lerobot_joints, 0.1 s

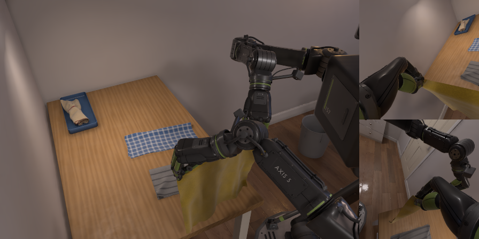R joints 93 22 -71 115 88 -65 17, 355 84 1093, 3 11 -99, 21 97 11, 0, tips 14 39 125, 19 52 126, 4 51 126, -13 47 121, -28 50 110. L joints 83 53 -66 107 54 -66 44, 585 204 1093, 31 -7 -95, -93 19 -32, 0, tips 15 -40 123, 20 -48 125, 5 -43 124, -12 -47 122, -28 -49 109. Torso joints 410. Base. Camera 572 751 1672, 2 -80 -60, -100 0 -4
{"right_j1.pos": 92.7, "right_j2.pos": 22.4, "right_j3.pos": -71.4, "right_j4.pos": 114.5, "right_j5.pos": 88.2, "right_j6.pos": -65.2, "right_j7.pos": 17.1, "right_grip.pos": 0, "right_thumb_x.pos": 14.2, "right_thumb_y.pos": 38.7, "right_thumb_z.pos": 125.3, "right_index_x.pos": 19.3, "right_index_y.pos": 52.3, "right_index_z.pos": 126.1, "right_middle_x.pos": 3.9, "right_middle_y.pos": 51.4, "right_middle_z.pos": 125.6, "right_ring_x.pos": -12.8, "right_ring_y.pos": 47.0, "right_ring_z.pos": 121.5, "right_little_x.pos": -28.2, "right_little_y.pos": 49.8, "right_little_z.pos": 110.0, "left_j1.pos": 83.3, "left_j2.pos": 52.8, "left_j3.pos": -66.4, "left_j4.pos": 106.8, "left_j5.pos": 54.5, "left_j6.pos": -66.1, "left_j7.pos": 43.7, "left_grip.pos": 0, "left_thumb_x.pos": 15.2, "left_thumb_y.pos": -39.6, "left_thumb_z.pos": 122.7, "left_index_x.pos": 20.0, "left_index_y.pos": -48.2, "left_index_z.pos": 124.9, "left_middle_x.pos": 4.7, "left_middle_y.pos": -43.2, "left_middle_z.pos": 123.7, "left_ring_x.pos": -12.4, "left_ring_y.pos": -46.9, "left_ring_z.pos": 121.7, "left_little_x.pos": -27.9, "left_little_y.pos": -49.3, "left_little_z.pos": 109.0, "t1.pos": 409.8, "forward.pos": 0.0, "left.pos": 0.0, "turn_left.pos": 0.0}

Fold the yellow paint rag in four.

{"right_j1.pos": 93.2, "right_j2.pos": 19.0, "right_j3.pos": -71.3, "right_j4.pos": 114.0, "right_j5.pos": 86.4, "right_j6.pos": -64.2, "right_j7.pos": 20.1, "right_grip.pos": 0, "right_thumb_x.pos": 17.0, "right_thumb_y.pos": 60.4, "right_thumb_z.pos": 117.0, "right_index_x.pos": 19.5, "right_index_y.pos": 39.2, "right_index_z.pos": 121.3, "right_middle_x.pos": 4.7, "right_middle_y.pos": 45.6, "right_middle_z.pos": 123.0, "right_ring_x.pos": -12.7, "right_ring_y.pos": 46.5, "right_ring_z.pos": 121.3, "right_little_x.pos": -27.8, "right_little_y.pos": 49.6, "right_little_z.pos": 109.6, "left_j1.pos": 82.7, "left_j2.pos": 56.6, "left_j3.pos": -65.3, "left_j4.pos": 108.4, "left_j5.pos": 55.7, "left_j6.pos": -64.5, "left_j7.pos": 41.9, "left_grip.pos": 0, "left_thumb_x.pos": 16.5, "left_thumb_y.pos": -50.3, "left_thumb_z.pos": 118.3, "left_index_x.pos": 19.5, "left_index_y.pos": -39.2, "left_index_z.pos": 121.6, "left_middle_x.pos": 4.8, "left_middle_y.pos": -42.1, "left_middle_z.pos": 122.7, "left_ring_x.pos": -12.4, "left_ring_y.pos": -46.9, "left_ring_z.pos": 121.7, "left_little_x.pos": -27.9, "left_little_y.pos": -49.3, "left_little_z.pos": 109.0, "t1.pos": 409.8, "forward.pos": 0.0, "left.pos": 0.0, "turn_left.pos": 0.0}
